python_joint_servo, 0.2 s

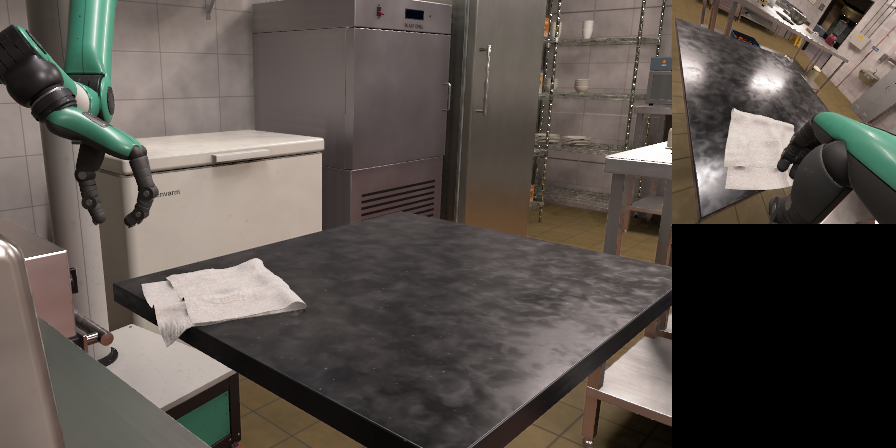R joints 46 26 83 37 -98 -71, 577 -332 903, 1 -1 -100, 84 55 0, 36, tips 21 28 153, 30 85 155, 6 84 155. Camera 1386 -866 1116, -57 78 -25, 81 59 0
arm.servo_j([0.803, 0.450, 1.442, 0.639, -1.704, -1.235])
arm.gripper.move(0.036)
arm.move_thumb(0.021, 0.028, 0.153)
arm.move_index(0.030, 0.085, 0.155)
arm.move_middle(0.006, 0.084, 0.155)

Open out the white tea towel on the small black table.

arm.servo_j([0.764, 0.487, 1.342, 0.646, -1.689, -1.337])
arm.gripper.move(0.028)
arm.move_thumb(0.022, 0.035, 0.151)
arm.move_index(0.030, 0.077, 0.153)
arm.move_middle(0.006, 0.080, 0.154)
